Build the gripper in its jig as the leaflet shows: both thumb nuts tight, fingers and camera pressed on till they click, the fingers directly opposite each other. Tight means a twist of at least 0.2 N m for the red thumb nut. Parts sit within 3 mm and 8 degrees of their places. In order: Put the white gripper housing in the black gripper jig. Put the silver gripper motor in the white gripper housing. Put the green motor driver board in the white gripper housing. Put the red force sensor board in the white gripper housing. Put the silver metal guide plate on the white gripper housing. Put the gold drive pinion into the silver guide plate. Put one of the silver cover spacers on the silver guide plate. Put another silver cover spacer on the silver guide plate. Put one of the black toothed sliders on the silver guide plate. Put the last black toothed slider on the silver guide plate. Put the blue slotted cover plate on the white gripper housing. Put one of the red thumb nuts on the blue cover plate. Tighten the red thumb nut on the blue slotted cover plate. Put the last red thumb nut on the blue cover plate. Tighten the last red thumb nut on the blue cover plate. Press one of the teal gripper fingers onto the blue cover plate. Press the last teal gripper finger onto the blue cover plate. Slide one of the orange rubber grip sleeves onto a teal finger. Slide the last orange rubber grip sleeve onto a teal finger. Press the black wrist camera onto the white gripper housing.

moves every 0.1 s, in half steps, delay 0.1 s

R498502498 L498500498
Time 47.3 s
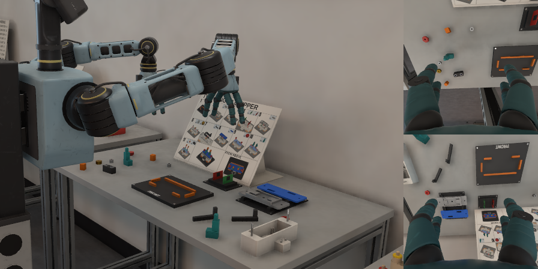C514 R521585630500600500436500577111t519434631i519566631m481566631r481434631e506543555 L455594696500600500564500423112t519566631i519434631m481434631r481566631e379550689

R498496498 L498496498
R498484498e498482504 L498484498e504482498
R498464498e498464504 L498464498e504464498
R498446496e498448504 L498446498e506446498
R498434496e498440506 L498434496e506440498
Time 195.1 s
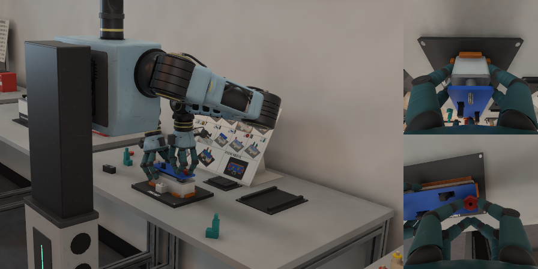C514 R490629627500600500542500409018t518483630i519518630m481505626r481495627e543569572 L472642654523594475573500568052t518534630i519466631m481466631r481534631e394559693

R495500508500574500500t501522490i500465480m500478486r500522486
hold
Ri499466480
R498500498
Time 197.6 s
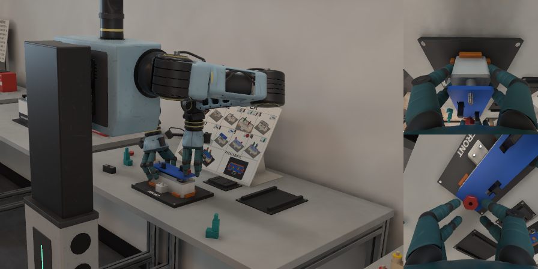C514 R499629629500600500500500600034t518475631i519525631m481525631r481475631e547554573 L472642654523594475573500568052t518534630i519466631m481466631r481534631e394559693

R497500510500422500500
hold
R498500500502482500500
R500502498
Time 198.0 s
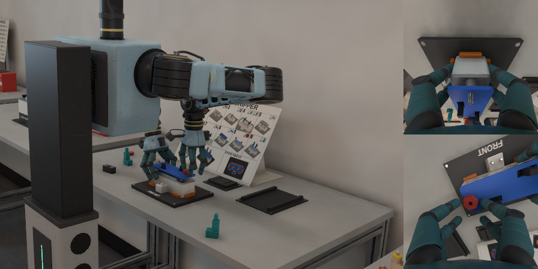C514 R498629631500600500459500591034t518475631i519525631m481525631r481475631e546553575 L472642654523594475573500568052t518534630i519466631m481466631r481534631e394559693

hold
hold
R500502496500504500500t500506500i500494500m500494500r500505500
R500502496498510500500t500503499i500496499m500496499r500504499
R500502494498516500500t500513496i500481494m500480494r500519494
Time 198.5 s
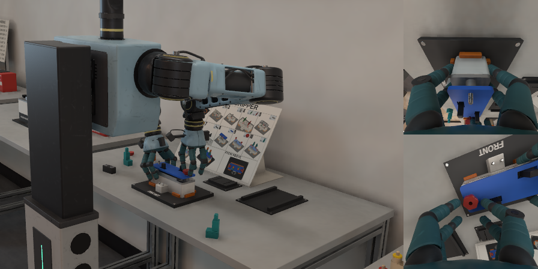C514 R499629631500600500458500591032t518476631i519524631m481524631r481476631e546553575 L472642654523594475573500568052t518534630i519466631m481466631r481534631e394559693

R500502494500522500500t500505500i500496500m500495500r500504500
R501502490500538500500t500498501i500502501r500502501
R501502486500560500500m500502503r500498503
R501502482500592500500t500511496i500482493m500485494r500514495
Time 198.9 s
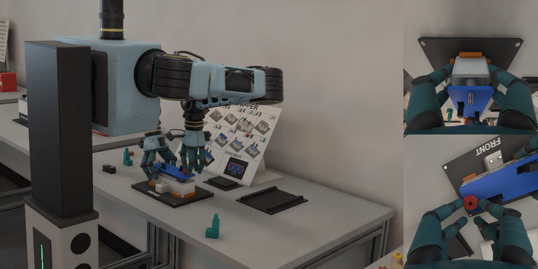C514 R499629631500600500468500595023t518480631i519520631m481514630r481485629e546553575 L472642654523594475573500568052t518534630i519466631m481466631r481534631e394559693

R500502478500620500500t500524489i500465482m500468481r500532482
R496502476500638498500t500531483i500456471m500461470r500539471
R492502475500648500500t500527486i500460474m500472479r500528479
R488500477500650500500t500526487i500460475m500473481r500527481
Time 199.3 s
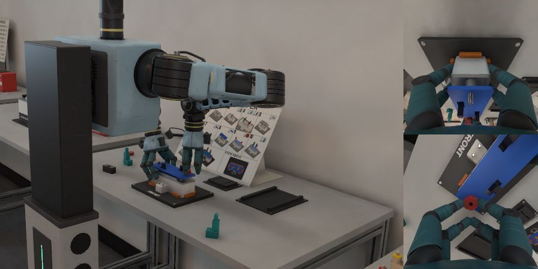C514 R499630628500600500532500595018t518483629i519518630m481504626r481495626e547556572 L472642654523594475573500568052t518534630i519466631m481466631r481534631e394559693

R484500479500652500500t501525488i500462476m500475482r500526482
R481500483500652500500t501524488i500462477m500475483r500525483 Li499531490m499531490r499471492
R477500488500652500500t500523489i500463478m500476484r500524484
R477502492500652500500
